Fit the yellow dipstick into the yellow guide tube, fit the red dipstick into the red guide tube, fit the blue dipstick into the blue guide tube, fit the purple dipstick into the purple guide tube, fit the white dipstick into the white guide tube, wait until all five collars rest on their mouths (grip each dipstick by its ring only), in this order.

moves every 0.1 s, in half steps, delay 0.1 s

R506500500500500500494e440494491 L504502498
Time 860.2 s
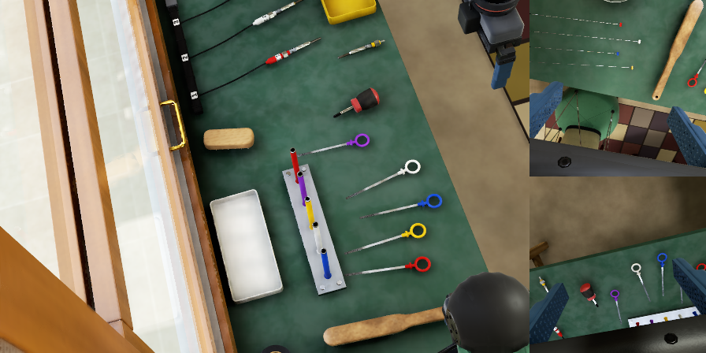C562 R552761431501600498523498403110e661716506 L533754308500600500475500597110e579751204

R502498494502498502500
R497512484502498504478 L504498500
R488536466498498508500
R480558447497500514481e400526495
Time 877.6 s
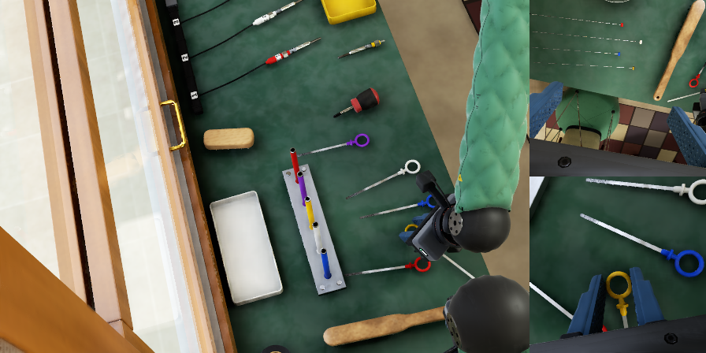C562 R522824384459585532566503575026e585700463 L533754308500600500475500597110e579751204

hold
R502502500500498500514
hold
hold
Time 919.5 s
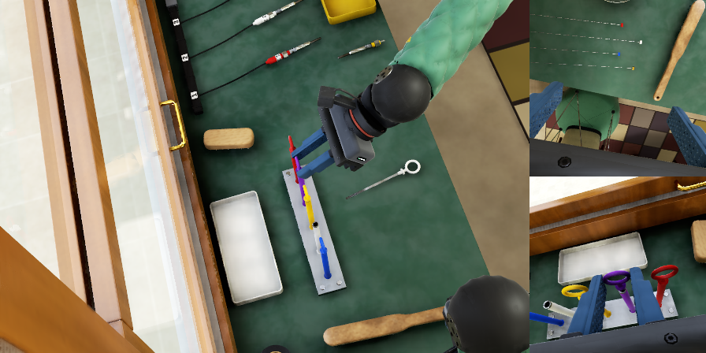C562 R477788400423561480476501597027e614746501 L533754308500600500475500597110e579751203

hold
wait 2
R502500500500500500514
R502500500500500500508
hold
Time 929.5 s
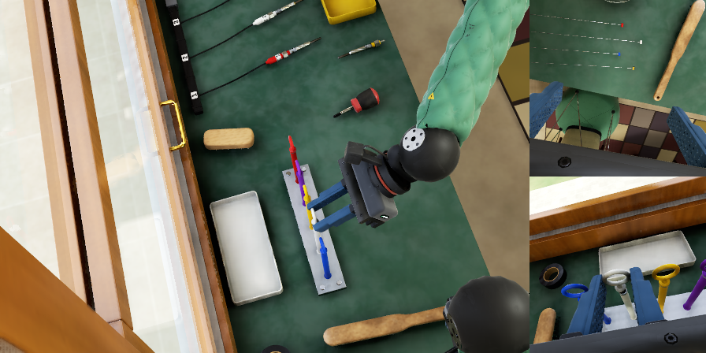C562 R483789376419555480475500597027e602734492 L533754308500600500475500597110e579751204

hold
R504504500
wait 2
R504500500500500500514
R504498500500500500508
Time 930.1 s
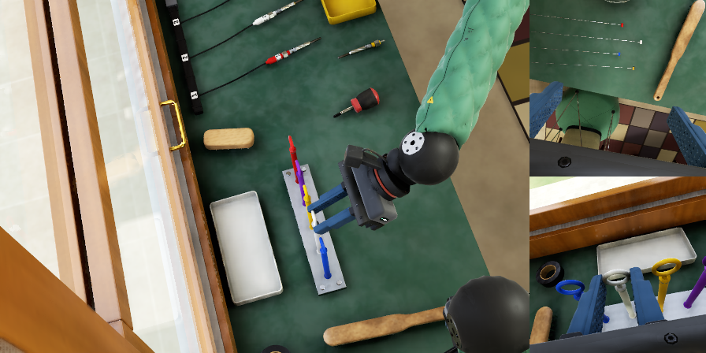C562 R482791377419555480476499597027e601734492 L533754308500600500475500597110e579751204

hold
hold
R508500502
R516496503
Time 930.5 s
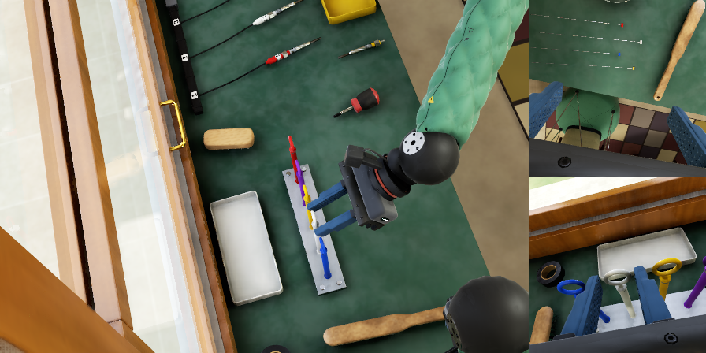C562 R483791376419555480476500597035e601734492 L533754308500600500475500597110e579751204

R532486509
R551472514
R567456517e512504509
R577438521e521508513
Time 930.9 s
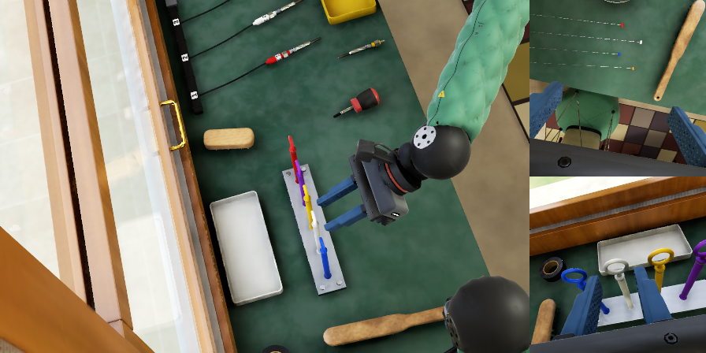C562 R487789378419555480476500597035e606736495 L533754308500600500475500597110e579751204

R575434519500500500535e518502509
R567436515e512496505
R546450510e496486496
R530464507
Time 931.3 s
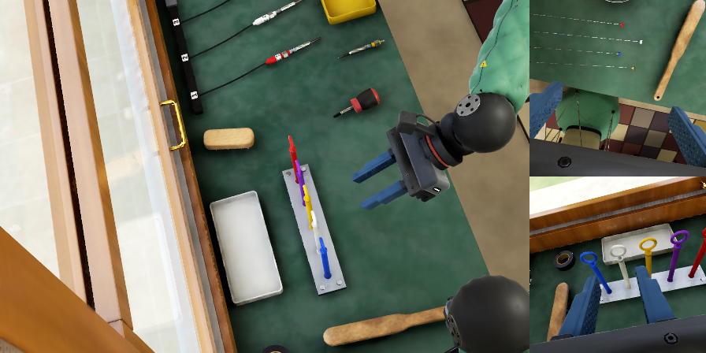C562 R501777381419554480475500597038e617744502 L533754308500600500475500597110e579751203

R518482503
hold
hold
R502498500
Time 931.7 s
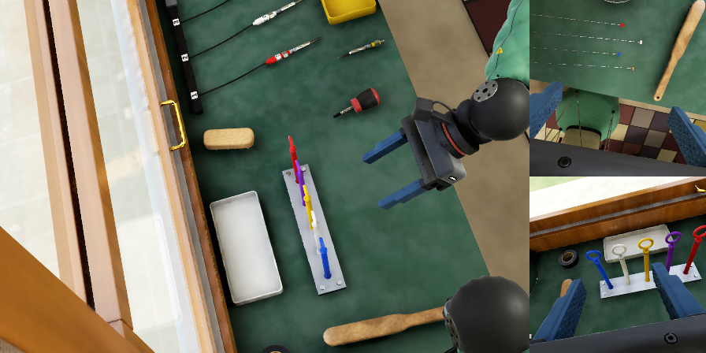C562 R507771383419554480475500597070e620746504 L533754308500600500475500597110e579751204

hold
R504498500
hold
R504498500
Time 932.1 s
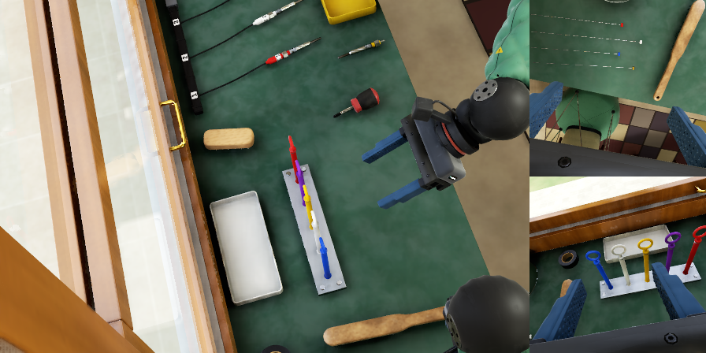C562 R507771383419554480476500597070e620746504 L533754308500600500475500597110e579751204

hold
hold
hold
hold
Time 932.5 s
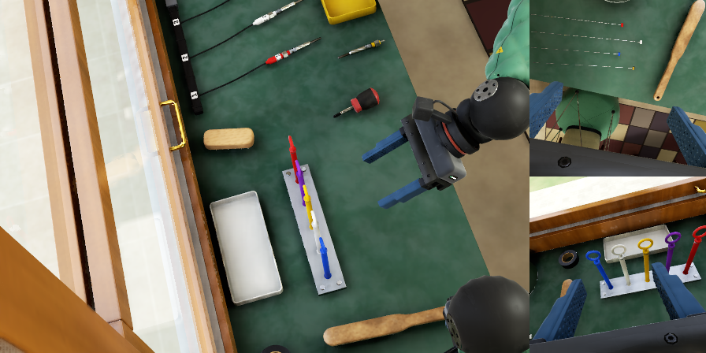C562 R507771383419554480475500597070e620746504 L533754308500600500475500597110e579751203

hold
hold
hold
hold
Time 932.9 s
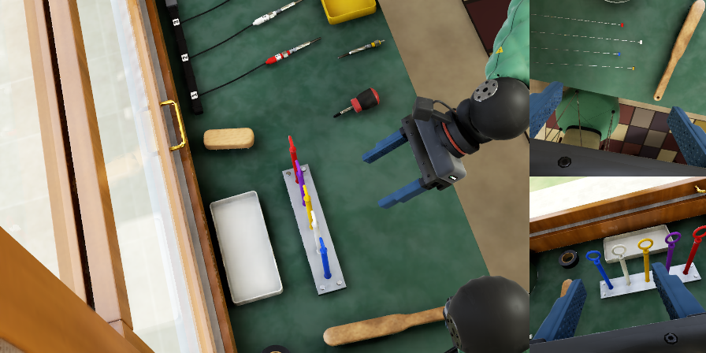C562 R507771383419554480475500597070e620746504 L533754308500600500475500597110e579751203

hold
hold
hold
hold
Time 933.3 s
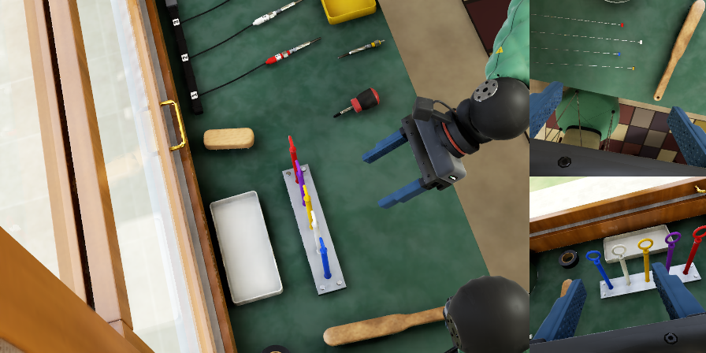C562 R507771383419554480475500597070e620746504 L533754308500600500475500597110e579751203

hold
hold
hold
hold
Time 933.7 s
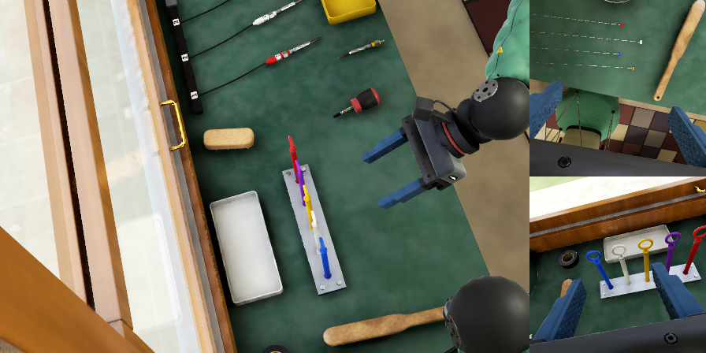C562 R507771383419554480475500597070e620746504 L533754308500600500475500597110e579751203

done
